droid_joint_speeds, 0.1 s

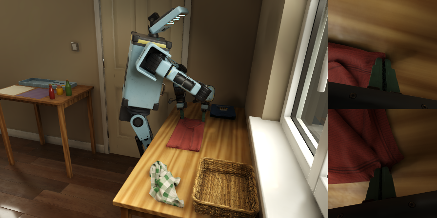R joints 69 14 -91 79 62 -90 92, 405 -80 787, -9 -22 -97, 38 89 -24, 2. L joints 70 14 -111 111 42 -73 85, 260 -12 787, 14 -12 -98, 41 91 -5, 3. Torso joints 506. Base. Camera -158 -1637 1508, 15 92 -37, 99 -15 3

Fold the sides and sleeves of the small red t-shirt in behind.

[0.14, 0.17, -0.06, 0.37, 0.04, 0.06, 0.20, 1.00, 0.09, -0.02, 0.06, 0.13, 0.11, -0.16, 0.04, 1.00, 0.002, 0.000, 0.000, 0.00]
